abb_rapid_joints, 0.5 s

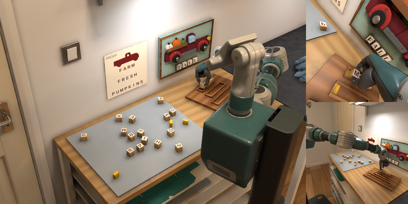R joints 85 81 -106 67 109 -39 -22, 505 -589 62, -8 -1 -100, 100 -1 -8, 11, tips 15 29 124, 16 65 125, 6 45 63, -10 43 56, -22 42 51. Torso joints 686. Base. Camera -325 937 1220, 48 -64 -60, -80 -61 0
MoveAbsJ [85.0,81.4,-106.4,67.5,109.1,-39.0,-21.9], vmax, fine, tool0;
g_MoveTo 10.7;
Set_thumb [15.3,28.9,123.9];
Set_index [15.6,64.6,125.2];
Set_middle [6.5,44.6,63.0];
Set_ring [-9.9,43.1,55.5];
Set_little [-21.7,41.6,50.5];
Set_torso [686.0];
Set_base [0.0,0.0,0.0];

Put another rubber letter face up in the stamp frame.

MoveAbsJ [82.1,81.1,-106.0,66.2,113.5,-34.9,-25.3], vmax, fine, tool0;
g_MoveTo 0.0;
Set_thumb [16.2,41.6,120.8];
Set_index [17.3,52.2,121.7];
Set_middle [6.5,44.7,63.0];
Set_ring [-10.0,43.3,55.3];
Set_little [-21.0,40.8,51.1];
